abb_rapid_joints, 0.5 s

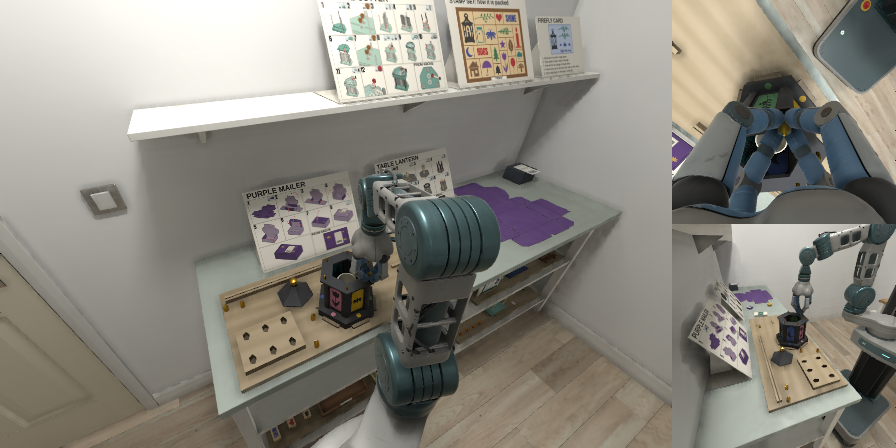R joints 70 -40 -4 120 4 63 -116, 370 -314 188, 1 -4 -100, 12 99 -4, 9, tips 0 -13 157, 14 0 157, 0 14 157, -14 0 157. Torso joints 584. Base. Camera 8 107 752, 63 -52 -58, -64 -77 0
MoveAbsJ [69.9,-40.2,-4.1,119.5,3.6,63.0,-116.1], vmax, fine, tool0;
g_MoveTo 8.9;
Set_thumb [0.0,-13.4,157.0];
Set_index [14.1,0.0,157.2];
Set_middle [0.0,14.5,156.6];
Set_ring [-13.7,0.0,157.2];
Set_torso [584.1];
Set_base [0.0,0.0,0.0];

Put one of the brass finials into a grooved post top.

MoveAbsJ [69.9,-40.2,-3.6,120.4,3.4,61.7,-116.0], vmax, fine, tool0;
g_MoveTo 0.0;
Set_thumb [0.0,-6.7,153.2];
Set_index [2.1,0.0,151.2];
Set_middle [0.0,4.1,151.1];
Set_ring [-1.6,0.0,150.6];
